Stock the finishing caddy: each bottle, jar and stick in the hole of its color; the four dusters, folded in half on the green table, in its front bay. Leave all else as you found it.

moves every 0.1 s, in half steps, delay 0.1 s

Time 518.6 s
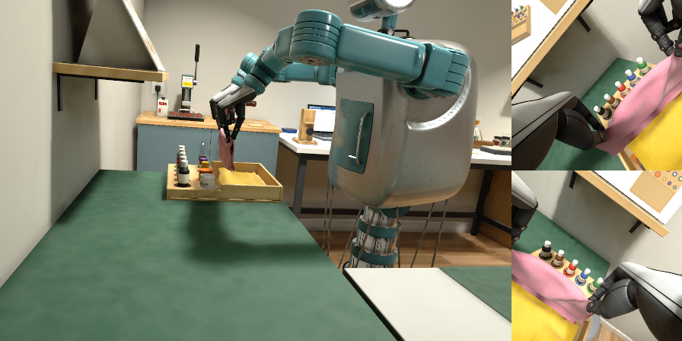C513 R483540566509599488401507485000t515541625i516554626m506545563e530490644 L492540519508600495599493515000t513459624i516446626m506455562e533479455

hold
hold
hold
hold
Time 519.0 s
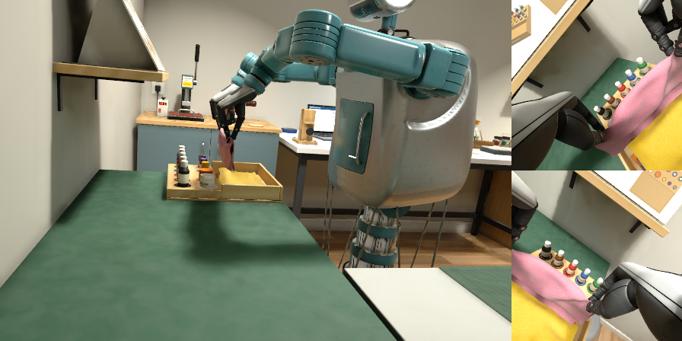C513 R483540566509599488401507485000t515541625i516554626m506545563e530490644 L492540519508600495599493515000t513459624i516446626m506455562e533479455

hold
hold
R496506502500498500500 L499508502
R489514505500496500500 L498516503500498500500
R488520506500496500500 L497524505
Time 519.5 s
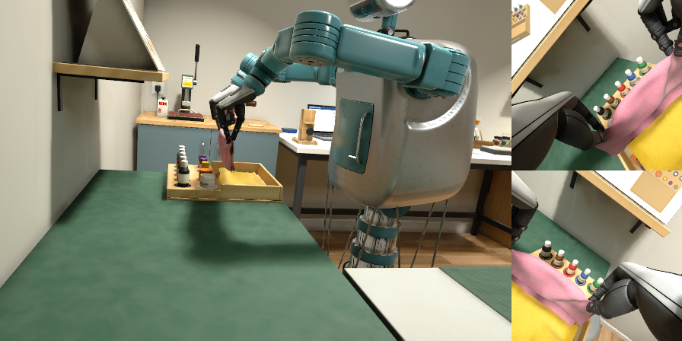C513 R482541566509599488402507484000t515541625i516554626m506545563e530491644 L492542519508600495599493515000t513459624i516446626m506455562e533480455

R493524507501496498500 L497526505500498500500
R503526507500498497500 L498526506500496500500
R514528505501500496500 L498526506
R521528505501500496500 L501528506500498500500
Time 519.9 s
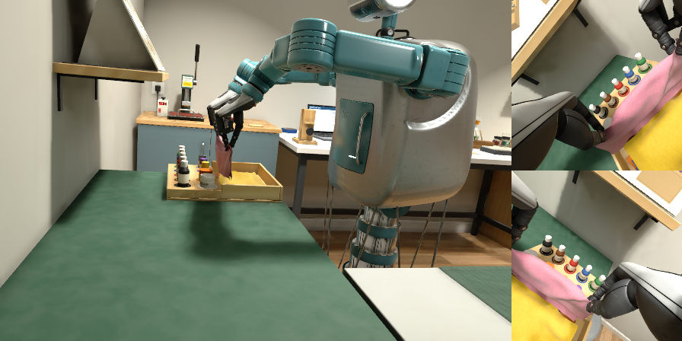C513 R481546568511599488402509482000t515541625i516554626m506545563e530492645 L491547520508600495598493518000t513459624i516446626m506455562e532483457

R524528505501502496500 L507530505501500498500
R527528504502502494500 L514530505501500496500
R529530504502502494500 L522528503501502496500
R530528506502502494500 L527528504502502494500
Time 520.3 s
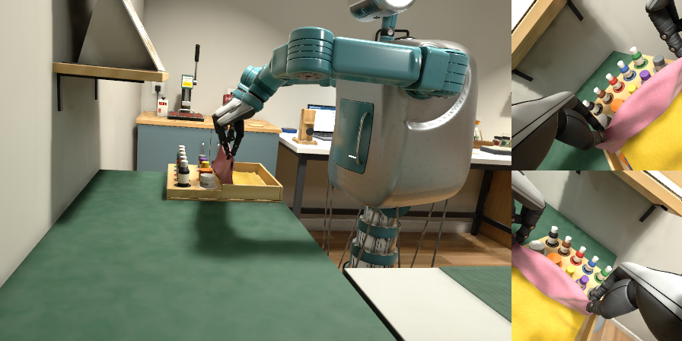C513 R487552569515598490402513483000t515541625i516554626m506545563e532494646 L493553521510599495598491518000t513459624i516446626m506455562e532487458

R531528505500502493500 L528526502502502494500
R528528505500502493500 L529528504501504491500e500508500
R528528505502502494500 L531526505501504491500
R528526505502502494500 L530526506502502494500
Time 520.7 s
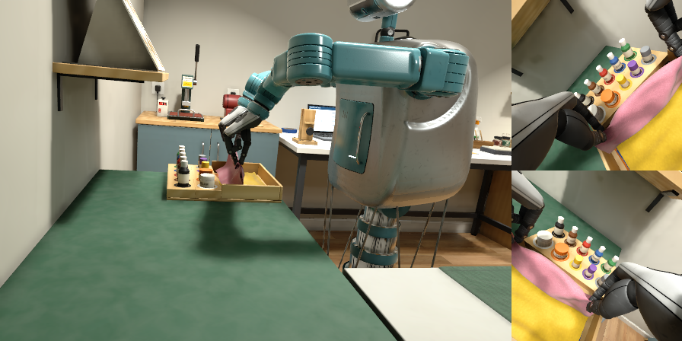C513 R493558570519598490403517484000t515541625i516554626m506545563e533496647 L500559522515599496598485515000t513459624i516446626m506455562e532490458

R528524505502502494500 L531526505502502494500
R527524504502502494500e502500501 L529524504501504491500
R524522505501502496500 L527522504501504491500
R522520503501502496500 L527520504502502494500
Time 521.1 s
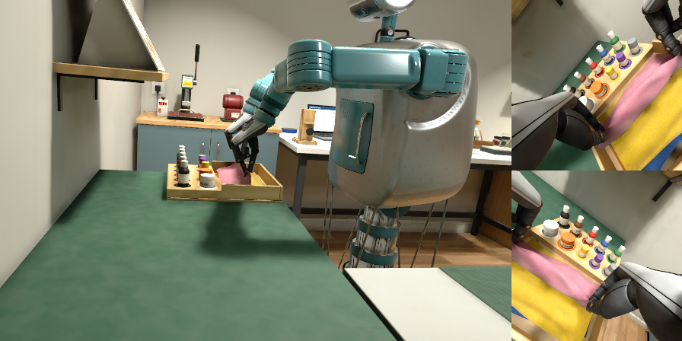C513 R499564571523597491403522486000t515541625i516554626m506545563e534497648 L506564523520598497597480513000t514460624i516446626m506455562e532493457

R524520505500500493500 L527518504502500494500
R524520505500500493500 L527518504500502493500
R524520505502502494500 L525518506500502493500
R524520505502502494500 L525518506502502494500
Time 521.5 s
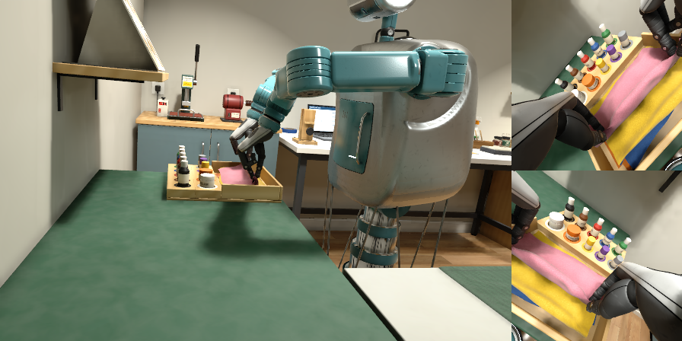C513 R504568572527596491404526487000t515541625i516554626m506545563e535498648 L512568524525597497596475511000t514460624i516446626m506455562e533496457

R524520505 L524518505502502494500
R520518502501500496500 L520516502501502496500
R516512502 L516512502501502496500
R507506500 L509506501
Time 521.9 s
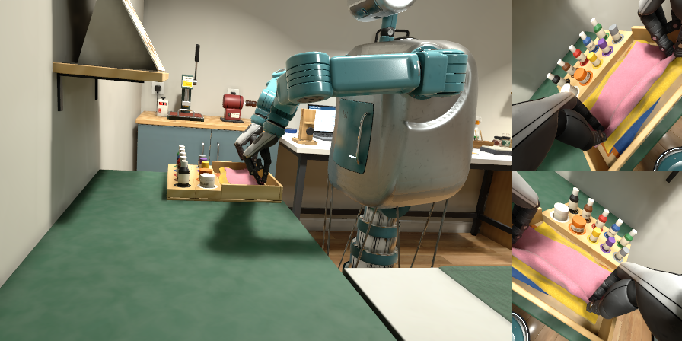C513 R509572573530595491405529488000t515541625i516554626m506545563e536499649 L517572525529596498595472510000t514460624i516446626m506455562e533499458

hold
hold
hold
R496492499 L496494499
R491484499 L493488500499498502500
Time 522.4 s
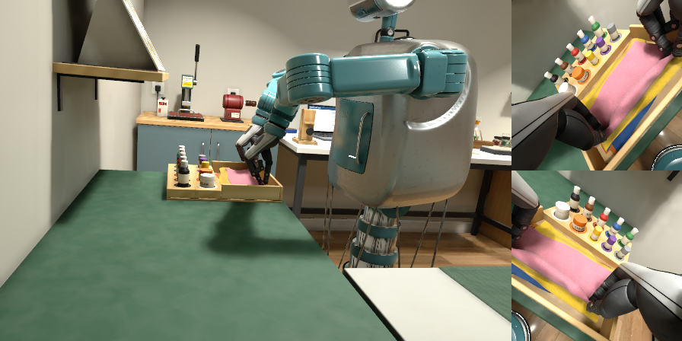C513 R510572573531595491405529488000t515541625i516554626m506545563e536500649 L518572525529596498595471509000t514460624i516446626m506455562e533499458

R487478498500500503500 L490480497e497480500
R484472498499500504500 L488476496499498504500
R482470497499498504500 L485472497499498504500
R482470497499498504500 L485472497499498504500
